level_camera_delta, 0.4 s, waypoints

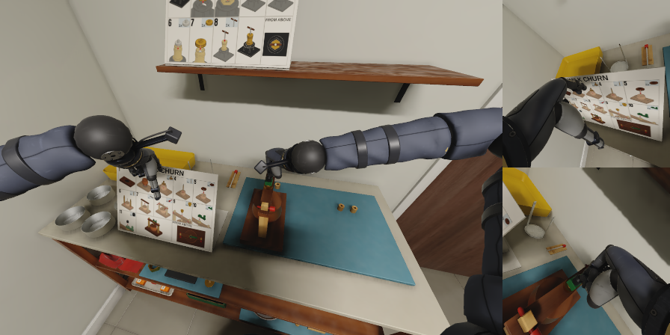R 66 376 433, -7 97 22, -30 -23 93, 0, tips 21 44 80, 17 47 124, 6 44 75, -10 40 66, -22 38 60. L -270 331 349, 0 100 0, 41 0 -91, 96, tips 15 13 123, 24 -106 124, 6 -106 125, -10 -40 66, -21 -39 59. Base. Camera 648, 0 63 78, 100 0 0

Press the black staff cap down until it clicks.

R502517498499500500500t501500500i500500500m500500500r500500500l500500500 L500501501500500500500t500500500i500501500m500500500r500500500l500500500 B500500500
